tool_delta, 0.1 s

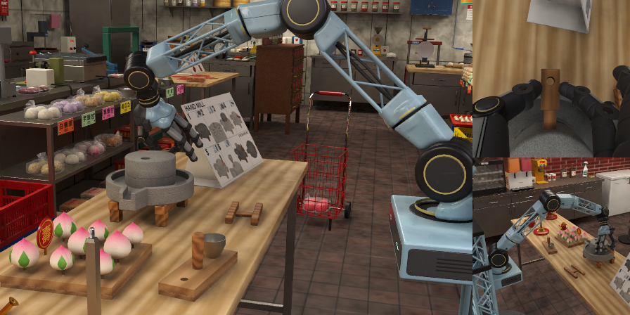R -200 375 1726, 19 86 48, 96 -6 -27, 22, tips 0 -25 176, 30 95 177, 0 20 178, -30 94 176. Camera 539, 1 22 97, 100 -3 0

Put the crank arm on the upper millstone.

R491501495500500500485t500522491i500499500m500466483r500501500
